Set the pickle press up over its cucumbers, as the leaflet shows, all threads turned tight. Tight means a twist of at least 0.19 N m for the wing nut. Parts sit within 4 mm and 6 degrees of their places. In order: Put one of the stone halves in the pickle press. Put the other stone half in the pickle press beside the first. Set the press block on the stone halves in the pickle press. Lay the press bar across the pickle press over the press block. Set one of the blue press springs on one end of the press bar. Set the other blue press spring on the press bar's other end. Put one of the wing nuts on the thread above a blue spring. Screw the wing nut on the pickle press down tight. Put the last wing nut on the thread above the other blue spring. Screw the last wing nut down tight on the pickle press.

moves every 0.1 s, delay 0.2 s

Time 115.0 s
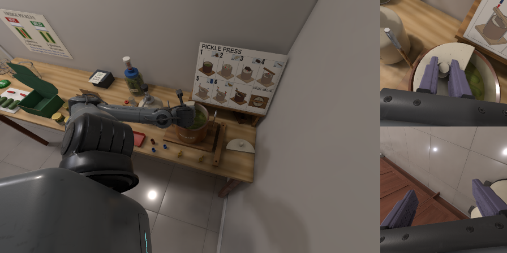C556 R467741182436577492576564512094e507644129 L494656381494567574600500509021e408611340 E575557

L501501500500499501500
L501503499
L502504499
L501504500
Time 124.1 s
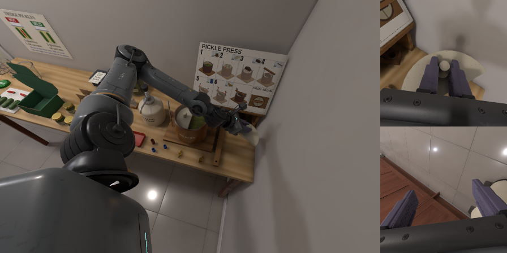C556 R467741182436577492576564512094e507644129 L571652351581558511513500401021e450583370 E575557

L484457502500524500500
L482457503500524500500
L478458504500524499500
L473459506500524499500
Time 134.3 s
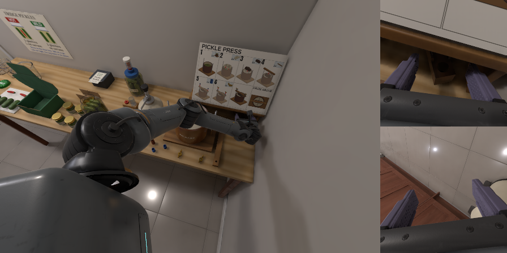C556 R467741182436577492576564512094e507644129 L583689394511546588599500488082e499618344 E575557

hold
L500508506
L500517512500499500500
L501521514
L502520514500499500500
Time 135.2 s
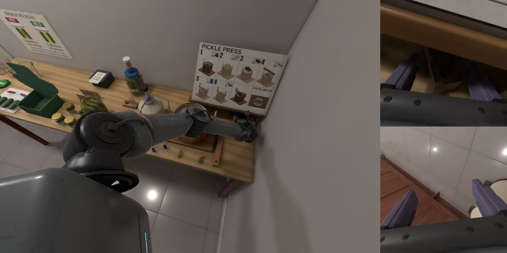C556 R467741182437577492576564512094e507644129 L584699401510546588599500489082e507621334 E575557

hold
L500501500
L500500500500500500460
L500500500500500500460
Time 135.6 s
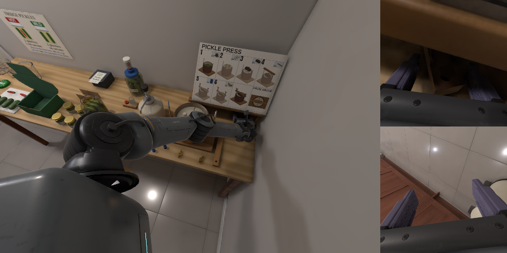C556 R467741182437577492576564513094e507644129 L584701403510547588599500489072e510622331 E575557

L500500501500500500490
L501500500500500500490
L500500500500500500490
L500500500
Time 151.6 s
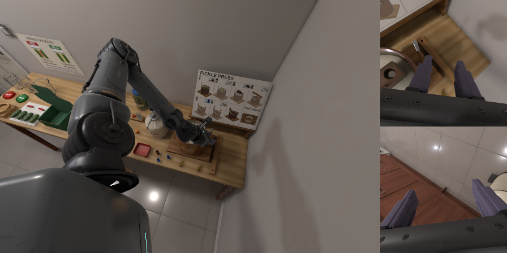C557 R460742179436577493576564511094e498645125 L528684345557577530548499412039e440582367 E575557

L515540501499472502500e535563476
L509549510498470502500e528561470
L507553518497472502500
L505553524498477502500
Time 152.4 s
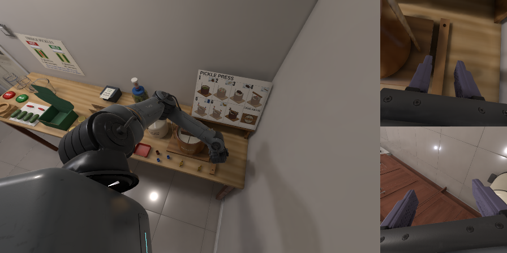C557 R460742179436577493576564511094e498645125 L540720350517581556596500471039e470622350 E575557

L503517510
L501508505
hold
hold
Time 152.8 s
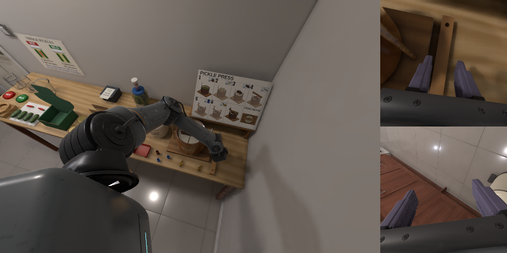C557 R460742179436577493576564511094e498645125 L543732357516581556596500473039e475624346 E575557

hold
L501509504
L502519508
L503522509
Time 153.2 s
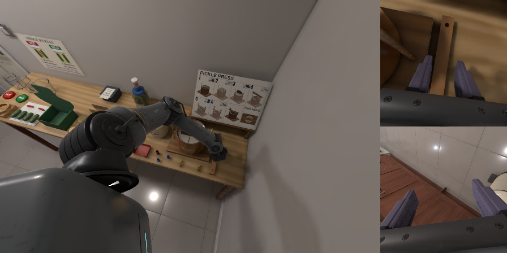C557 R460742179436577493576564511094e498645125 L543733358517581556596499473039e475624346 E575557

L502522509
L502519508
L502515506500500501460
L501509504
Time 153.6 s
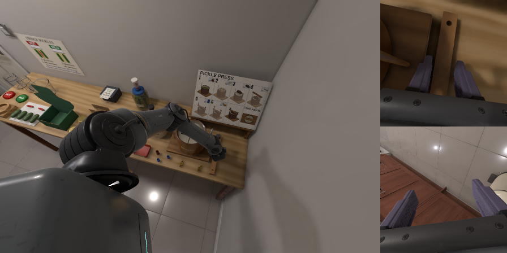C557 R460742179436577493576564511094e498645125 L544743362516581556596500473039e479628341 E575557

hold
L499501501
hold
hold
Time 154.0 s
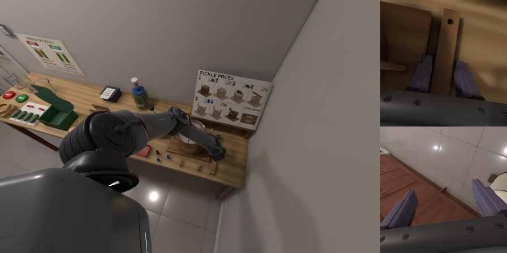C557 R460742179436577493576564511094e498645125 L544746363516581556596500473037e481630338 E575557

hold
hold
L500492497500501500500
L500482494500502500500
L500474490500506500500
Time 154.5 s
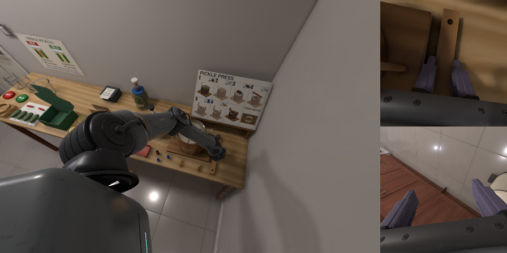C557 R460742179436577493576564511094e498645125 L544746363516581556596500472029e481630338 E575557

L500468485500510500500
L498460482500514500500
L497454482500518500500
L496451486500522500500
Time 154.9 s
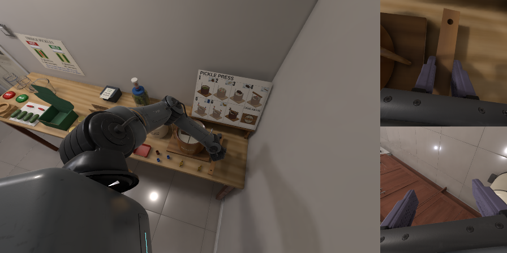C557 R460742179436577493576564511094e498645125 L544733357523581554592500461029e476624346 E575557

L494450487500524500500
L492450489500525500500
L490450490500526500500
L488451493500527500500
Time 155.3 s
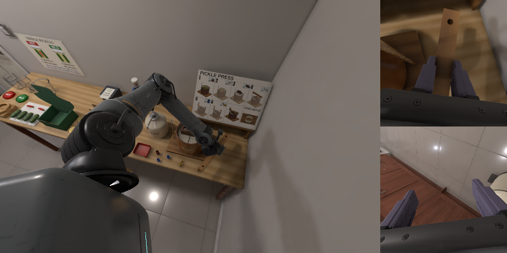C557 R460742179436577493576564511094e498645125 L541711351539581544574500433029e466607359 E575557

L486451495499528500500
L483452498499528500500
L479454502500528499500
L473459508500527499500
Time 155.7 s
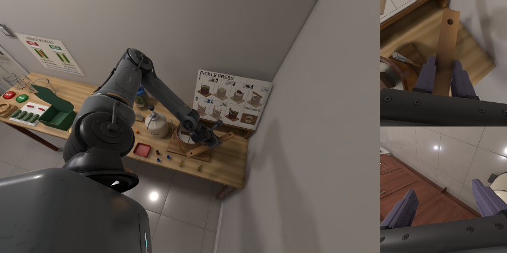C557 R460742179436577493576564511094e498645125 L535689348553581524541500409029e449588367 E575557

L469465513500525500500
L465475520500524500500e459466486
L463487526500522500500
L466504528499518500500
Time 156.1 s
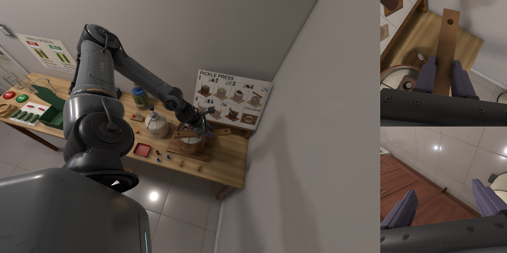C557 R460742179436577493576564511094e498645125 L523672351559581501502501400029e428568365 E575557

L474517525499514501500
L485522516500509500500
L493519507501505500500
L497511502
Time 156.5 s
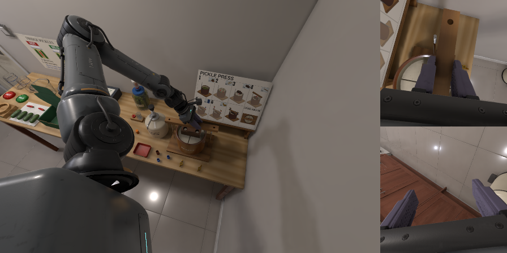C557 R460743179436577493576564511094e498645125 L510675362557581486476500403029e420562361 E575557

hold
L500500501
hold
hold
L500500500
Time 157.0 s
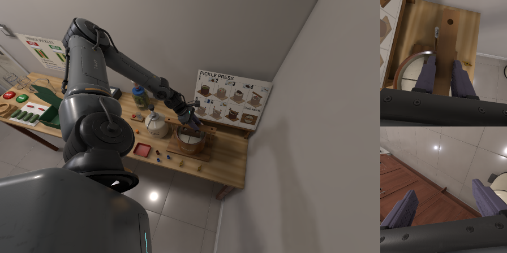C557 R460743179436577493576564511094e498645125 L509680363557581485473500404029e422564362 E575557

L501501503
L503503509
L504503512500501500500
L504504512
L502503508
L500501504500500501500
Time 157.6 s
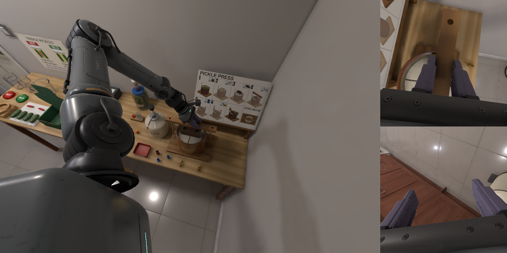C557 R460743179436577493576564511094e498645125 L510681366557581484473500404029e424565363 E575557

L500500501
hold
hold
L500501500
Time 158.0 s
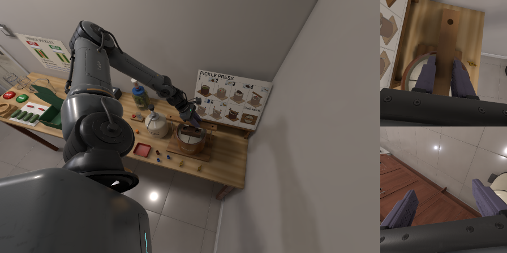C557 R460743179436577493576564511094e498645125 L510682369556581484473500404029e425566363 E575557

L500503500
L499505500
L499506500
L500506500
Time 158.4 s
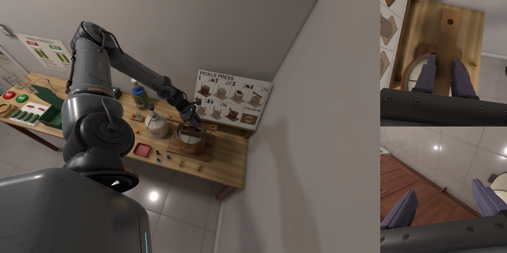C557 R460743179436577493576564511094e498645125 L510683369556581484472500404029e425567364 E575557

L500505500
L500503500
hold
L500500501
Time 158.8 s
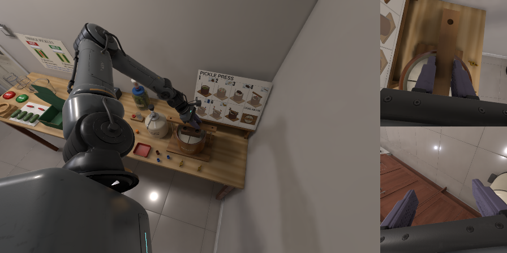C557 R460743179436577493576564511094e498645125 L510685369556581484473500404029e426568364 E575557

hold
L500500500
L500505500
L500513500
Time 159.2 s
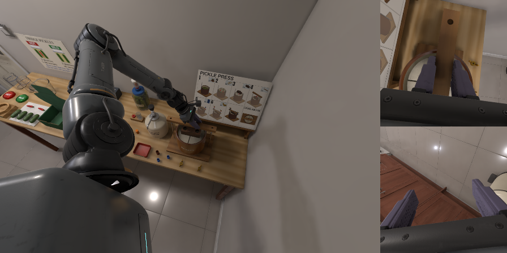C557 R460743179436577493576564511094e498645125 L510685369556581484473500404029e427568364 E575557

L500519500
L500520500
L499517500
L500513500
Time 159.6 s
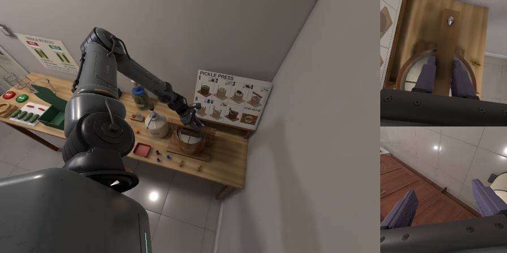C557 R460743179436577493576564511094e498645125 L510692369556581484472500404029e430571365 E575557

L500510500
L499509500
L499506501
hold
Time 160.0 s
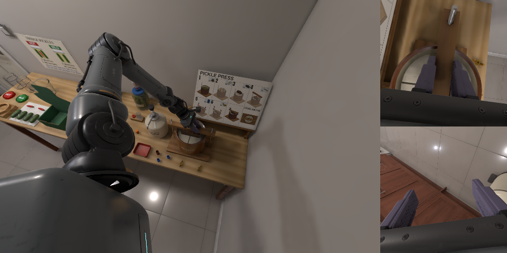C557 R460743179436577493576564511094e498645125 L510697369556581484472500404029e433575366 E575557

L501500500
hold
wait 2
L500500500500500499514
hold
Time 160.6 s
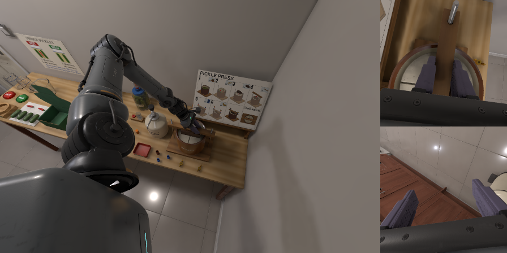C557 R460743179436577493576564511094e498645125 L510699369556581484473500404029e434576366 E575557

hold
hold
hold
hold
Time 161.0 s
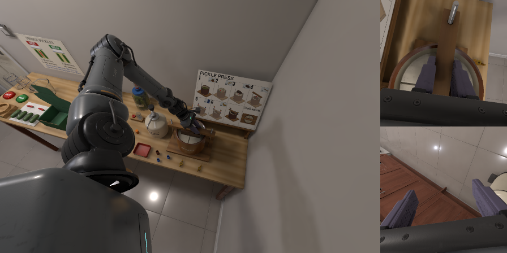C557 R460743179436577493576564511094e498645125 L510699369557581484473500404029e434576366 E575557

L500499500
L498490501
L497481501
L496479501
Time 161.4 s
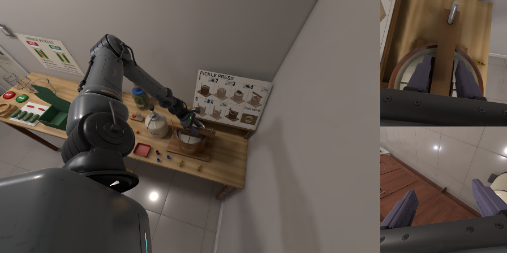C557 R460743179436577493576564511094e498645125 L510698369557581484473500404043e434576366 E575557

L497483501
L498490500
hold
L500500500
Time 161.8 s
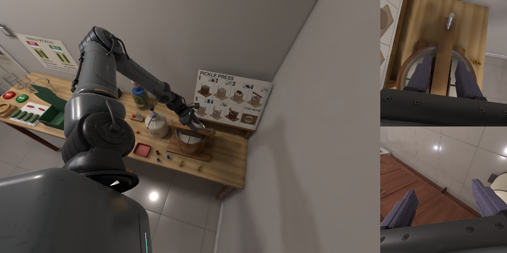C557 R460743179436577493576564511094e498645125 L509690369557581484473501404043e429571365 E575557

hold
hold
L500500501 B500499500
L501500502 B499498500
L501501503 B498497500
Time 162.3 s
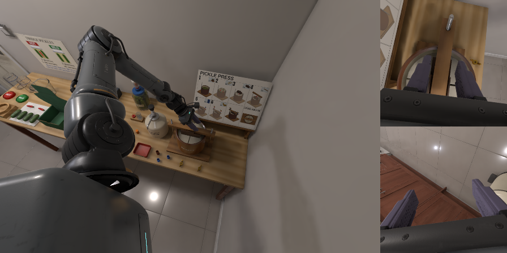C557 R460743179436577493576564511094e498645125 L509689369557581484473500404043e428570365 E575557

L501501505 B497496500
L502500507 B496494500
L503500508 B496493500
L503500509 B495492500
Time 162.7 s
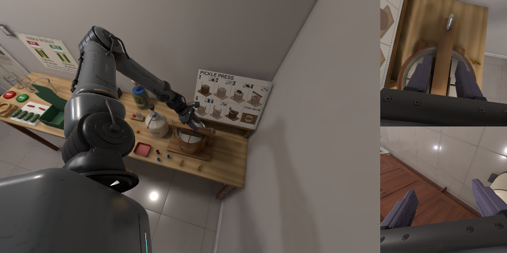C557 R462741184436577493576564512094e501644130 L510688376557581484473500404043e430569370 E575557

L503499511 B494491500
L502500512 B494489500
L503500512 B494488500
L505500513 B493488500
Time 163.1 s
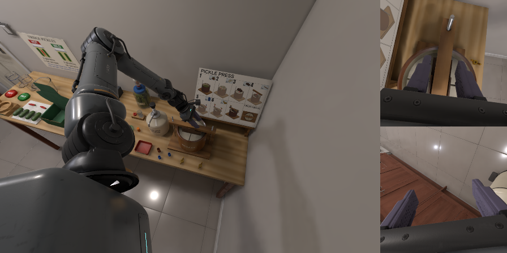C558 R461744176436577494576564510094e499647121 L514691372557581483471500404043e433572363 E575557

L504500514 B492488500
L504500514 B492487500
L505500515 B492487500
L505500515 B492487500
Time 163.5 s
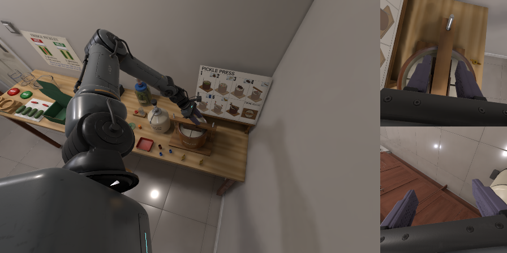C557 R464739180436577493576564511094e502642125 L516686381557581484473500404043e436570366 E575557

L504500516 B492486500
L504500516 B492486500
L505500515 B492486500
L504500515 B492486500
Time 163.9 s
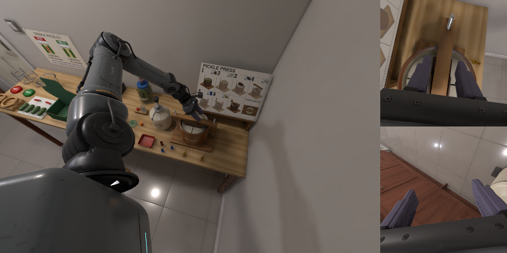C558 R460742177436577494576564511094e498644122 L516688385557581483472500404043e436574364 E575557

L504500515 B492487500
L504500514 B492488500
L504500514 B493488500
L503500513 B493488500
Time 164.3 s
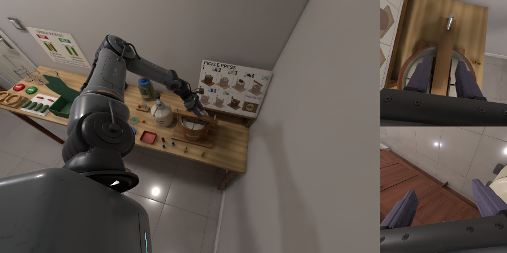C557 R459742176436577493576564511094e497645122 L515689391557581484472500404043e436577364 E575557

L504500511 B494489500
L503500511 B494490500
L503499511 B495492500
L502500508 B496493500
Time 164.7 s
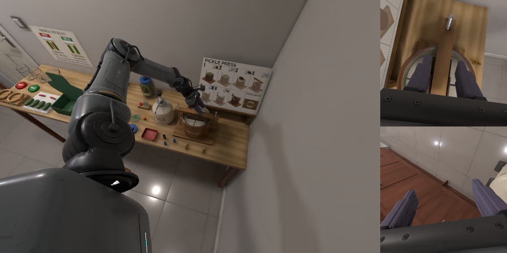C557 R460741181436577494576564511094e499644126 L519689401557581483472500404043e441579369 E575557

L502500507 B496494500
L502500506 B497495500
L501500504 B498496500
L501500503 B498497500
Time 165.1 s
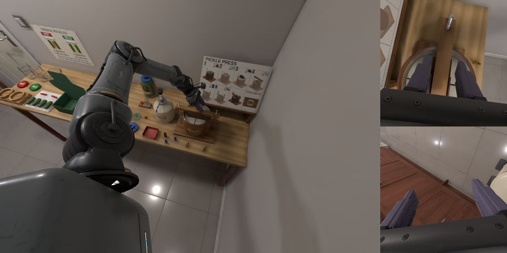C557 R462740177436577493576564511094e501643123 L521687402557581484473500404043e444580365 E575557

hold
hold
hold
hold
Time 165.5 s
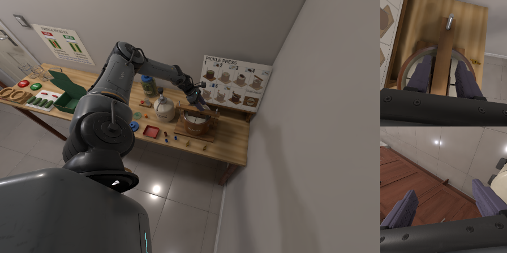C557 R462740178436577493576564511094e501643124 L521688404557581484473500404043e445580366 E575557

L500500500
hold
hold
L492492497500495500500
L482486492500489499500
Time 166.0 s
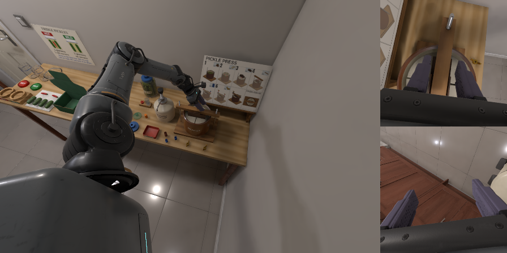C557 R462740178436577493576564511094e501643124 L521687404557581484473500404043e445580366 E575557

L470488484500482499500
L464494475500475498500
L464504471500469497500
L466513472500466496500
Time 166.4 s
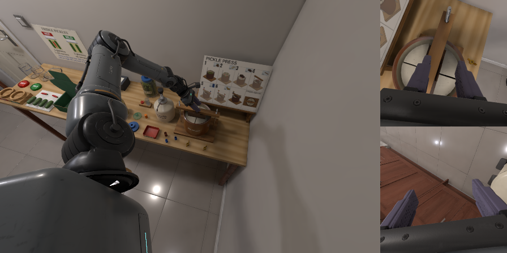C557 R462740178436577493576564512094e501643124 L512683399560580497494501400043e435571365 E575557

L469520475500465496500
L470524480501465497500
L473528483502465498500
L474530484502466498500
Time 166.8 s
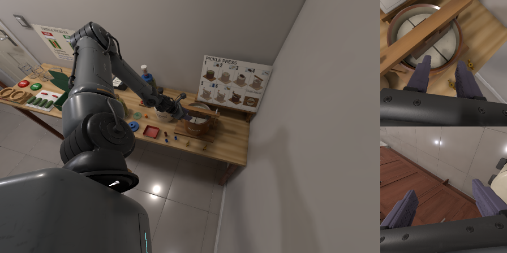C557 R462740178436577493576564511094e501643124 L497689387557577528544500410043e428565362 E575557

L475533486502467498500
L476536488503467499500
L478539488503467499500
L479542489503468499500e530541496
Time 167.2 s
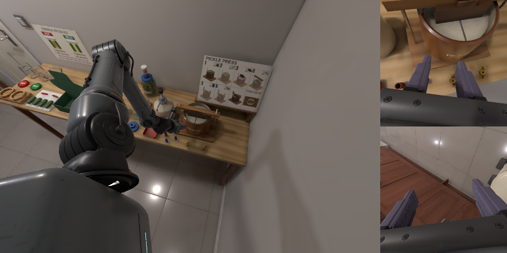C557 R462740178436577493576564511094e501643124 L485703380537574555583500444043e435577364 E575557

L481544492503472500500e526541492
L486542496503477500500
L488534499501484501500
L494524502500490501500
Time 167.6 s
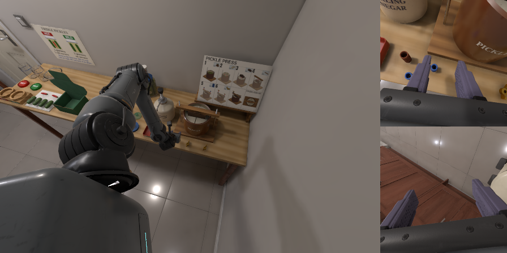C557 R462740178436577493576564511094e501643124 L476722376510571569599499486043e447596362 E575557

L498512503
L500504501
hold
hold
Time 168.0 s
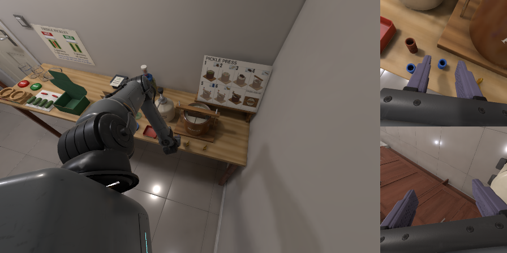C557 R462740178436577493576564511094e501643124 L474730376501571571600500499043e450606358 E575557

L500509504
L501518508
L501522509
L501522510
